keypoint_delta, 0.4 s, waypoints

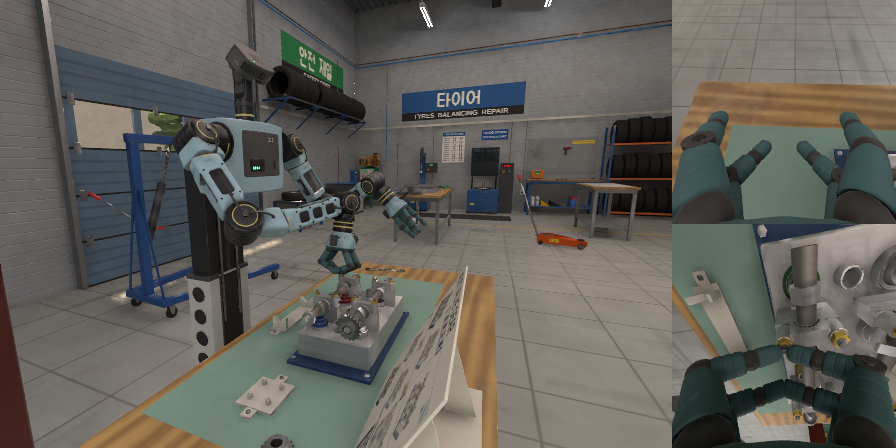R 0 322 954, -12 97 -19, 85 0 -53, 3, tips 19 -9 109, 19 10 109, -19 4 106, -19 -4 106. L 273 218 1140, 66 71 -26, -38 2 -92, 112, tips 19 66 131, 19 -66 131, -19 -22 132, -19 23 131. Base. Camera 463, 0 17 99, 100 1 0

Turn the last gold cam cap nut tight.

R502502500497500502485500502t500517483i500476473m500481479r500519479 L500500501500498498499501498t500500499i500500500m500500500r500500500 B500500500
